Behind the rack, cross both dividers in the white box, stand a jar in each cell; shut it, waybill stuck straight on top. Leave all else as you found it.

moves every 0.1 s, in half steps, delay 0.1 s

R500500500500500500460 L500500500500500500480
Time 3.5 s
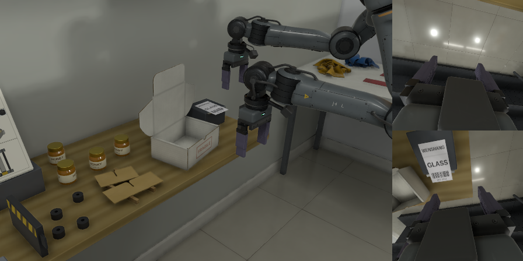C527 R541621585500600500568500573094e627570557 L545631480500600500568500573094e621582431

R505502496503500505460 L496500502500496500500
R512506488507498514460 L493502503500490500500
R525514473511496528500 L486504509500480500500
R538520458516492543460 L475506514500470500500
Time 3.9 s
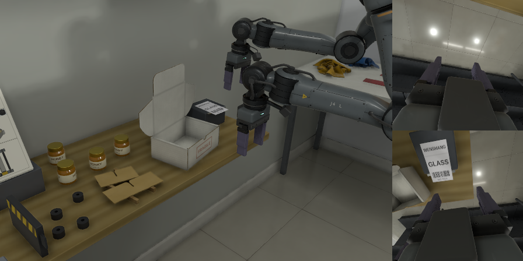C527 R543622583492600504567503574081e632574555 L544631481500600500564500577074e620582431

R546522448518486553460 L470506516500464500500
R552520441518482558465 L469506519500460500500
R554518435516478557500 L467508520500458500500
R554518435512474554500 L467508520500458500500
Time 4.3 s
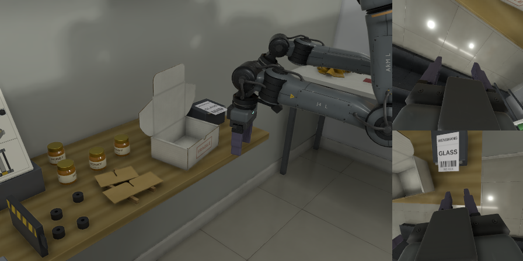C527 R554626571453587512554518582025e663587546 L537633484500600500539500592074e613585434

R553518433507472552500e640494465 L465506519500460500500
R556518430500468551500 L465506519500460500500
R559516428492466550500 L465508521501458502500
R561516427484464547500 L467508520501458502500
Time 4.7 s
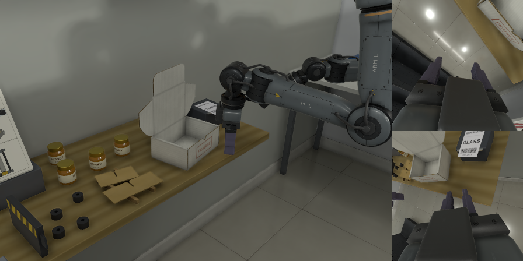C527 R566630556421562500525532592024e694587538 L529635489501600500508500600074e604587437

R560516426477462546500 L466506518500460500500
R560514430472464544500 L467506520500462500500
R557514438469468539500 L470506516500466500500
R549510448471474533500 L476504511500472500500
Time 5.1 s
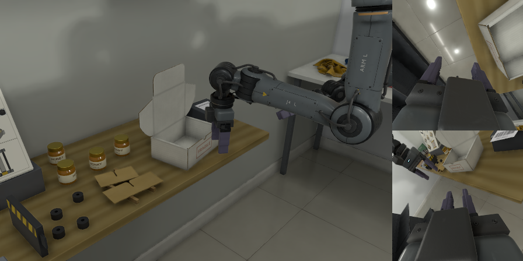C527 R580633540410530469487550586024e709582543 L522636493500600500478500597074e596588441

R532506465481482525500 L483502510500478500500
R519504480490490516500 L490502507500486500500
R511502490 L495502503
R505502496499498503500 L498500501501498502500
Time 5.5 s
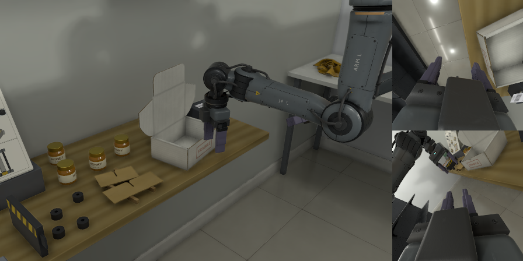C527 R586634533411510456468557576024e708582548 L519637495500600500464500593074e592588444

hold
hold
hold
R500494500 L500496500
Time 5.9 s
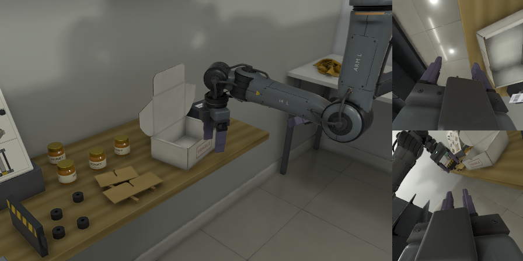C527 R587634533411509455468556576024e708582548 L519637495500600500463500593074e592588444

R500480500e500482500 L500482500e497482499
R501466502e500464500 L500466500e497464499
R499454503e500456500 L498454501e497456499
R500448500e504456500 L500448500e496458497
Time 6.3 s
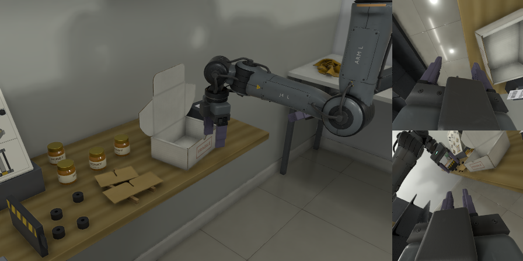C527 R587628533411509455468556576024e708578548 L519631495500600500463499593074e591584443

R501454497e504458500 L500452500e499458498
R500462500e500460500 L500460500e501460502
R498462501e497462499 L500464500e501460502
R500468500e494462501 L500470500e504460503
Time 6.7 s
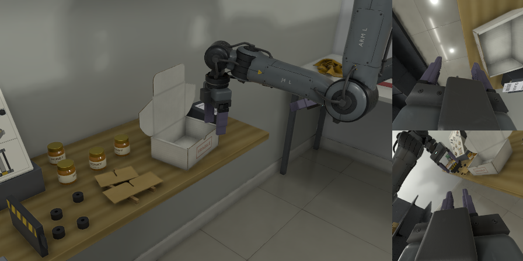C527 R587618533411510455468556576024e709569548 L519621495500600500463500593074e591575443

Re495474503 L500484500e504472503
R500498500 Le501490502
hold
hold
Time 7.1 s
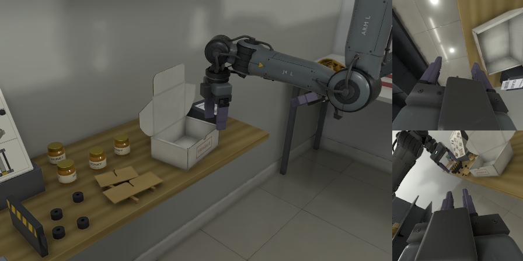C527 R587615533411510455468556576024e708563548 L519618495500600500463500593074e592569444

hold
hold
B503503502
B510511506
B519520511
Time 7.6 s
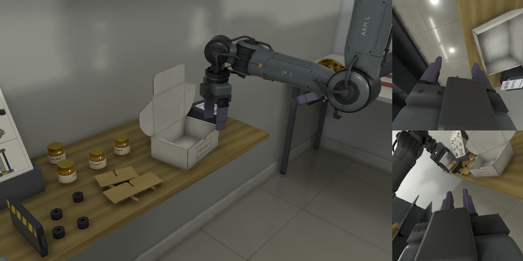C527 R586615533411510455468557576024e707563548 L518618494500600500463500593074e591569443

B527528515
B534534518
B539540521
B542544524
